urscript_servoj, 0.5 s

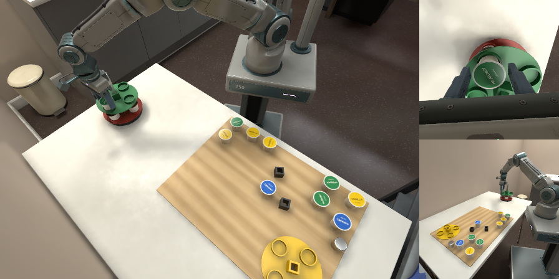R joints 46 52 -20 70 18 61 -46, 407 -534 125, -1 0 -100, -36 -93 0, 60. Torso joints 484. Base. Camera 862 5 743, -52 -16 -84, -26 97 -3
servoj([0.7974, 0.9127, -0.3570, 1.2241, 0.3158, 1.0624, -0.8076])
rq_move(116)
set_torso([0.484])
set_base([0.000, 0.000, 0.0000])

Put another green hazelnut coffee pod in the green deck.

servoj([0.7201, 0.7551, -0.3674, 1.3656, 0.2946, 1.0599, -0.7639])
